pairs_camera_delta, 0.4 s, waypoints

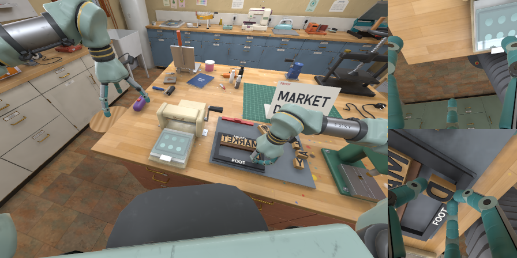R 273 130 545, 0 66 75, -27 72 -64, 30, tips 0 -48 147, 8 6 147, -9 5 147. L -261 -109 491, 0 66 75, 100 -7 6, 142, tips 0 82 147, 71 -41 147, -71 -41 147. Base. Camera 560, 0 -66 -75

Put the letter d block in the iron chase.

R: position x=+3 y=+11 z=+13 rotation rx=+0.1 ry=+0.3 rz=-0.3 grip=-15 thumb thumb_x=+0 thumb_y=+6 thumb_z=-1 index index_x=+0 index_y=-4 index_z=-1 middle middle_x=-1 middle_y=-4 middle_z=-1 | L: position x=+0 y=+0 z=+0 rotation rx=+0.0 ry=+0.0 rz=+0.0 | base forward=+0 left=+0 turn_left=+0.0
